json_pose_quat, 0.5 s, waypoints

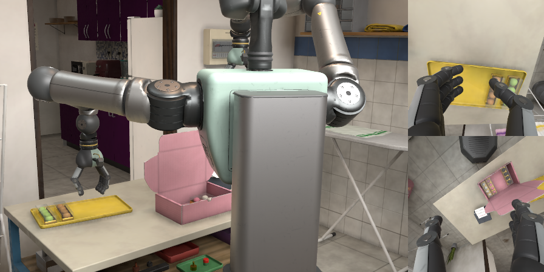R 538 -73 1303, 0 0 -100, 0 100 0, 126, tips 0 -75 145, 23 74 147, 0 74 147, -23 74 147. L 484 459 965, -1 -1 -100, -38 92 0, 49, tips 0 34 145, 23 -32 147, 0 -33 147, -23 -32 147. Base. Camera -1096 357 1484, 96 -18 -21, -18 -98 1
{"right": {"position": [0.538, -0.073, 1.303], "rotation": [0.001, 0.000, -1.000, 0.001], "gripper": 0.126, "thumb": [0.000, -0.075, 0.145], "index": [0.023, 0.074, 0.147], "middle": [0.000, 0.074, 0.147], "ring": [-0.023, 0.074, 0.147]}, "left": {"position": [0.484, 0.459, 0.965], "rotation": [0.005, 0.195, -0.981, 0.003], "gripper": 0.049, "thumb": [0.000, 0.034, 0.145], "index": [0.023, -0.032, 0.147], "middle": [0.000, -0.033, 0.147], "ring": [-0.023, -0.032, 0.147]}, "base": [0.000, 0.000, 0.000]}

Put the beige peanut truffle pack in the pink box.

{"left": {"position": [0.542, 0.553, 0.944], "rotation": [0.001, 0.181, -0.983, 0.000]}}
